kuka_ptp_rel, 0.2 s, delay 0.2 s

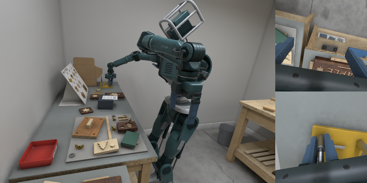R joints 86 68 -120 48 -67 65 -137, 419 -645 37, -1 -1 -100, 93 37 -1, 15. L joints 112 -9 90 113 69 85 77, 291 497 271, 0 0 -100, 0 100 0, 110. Torso joints 471. Base. Camera 586 909 498, -28 -91 -32, -96 27 7

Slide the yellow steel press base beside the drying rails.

R: PTP_REL {A1 2.53, A2 2.75, A3 -0.79, A4 6.89, A5 -3.49, A6 -0.77, A7 4.56}
R: GRIP(0.5)
L: PTP_REL {A1 0.04, A2 0.41, A3 0.05, A4 -0.11, A5 0.05, A6 -0.04, A7 -0.27}
